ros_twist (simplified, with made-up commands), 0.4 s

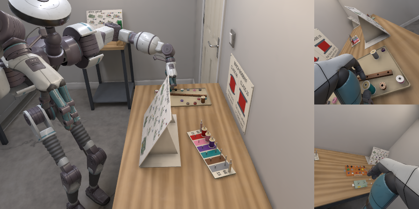R 637 -292 1269, 0 0 -100, 100 0 0, 119, tips 21 -14 152, 30 130 154, 6 130 155. L 320 647 837, 5 -3 -100, -79 61 -6, 18, tips 24 -31 133, 25 -86 135, 9 -54 93. Base. Camera 1231 -547 1643, -56 64 -53, 77 64 -4

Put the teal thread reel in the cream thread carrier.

right_twist: {linear: {x: 0.000, y: 0.000, z: 0.000}, angular: {x: 0.00, y: 0.00, z: 0.00}}
right_gripper: {position: 0.119}
right_thumb: {thumb_x: 0.000, thumb_y: 0.000, thumb_z: 0.000}
right_index: {index_x: 0.000, index_y: 0.000, index_z: 0.000}
right_middle: {middle_x: 0.000, middle_y: 0.000, middle_z: 0.000}
left_twist: {linear: {x: -0.001, y: -0.001, z: -0.016}, angular: {x: 0.00, y: 0.00, z: 0.00}}
left_gripper: {position: 0.018}
left_thumb: {thumb_x: 0.000, thumb_y: 0.000, thumb_z: 0.000}
left_index: {index_x: 0.000, index_y: 0.000, index_z: 0.000}
left_middle: {middle_x: 0.000, middle_y: 0.000, middle_z: 0.000}
cmd_vel: {linear: {x: 0.000, y: 0.000}, angular: {z: 0.000}}
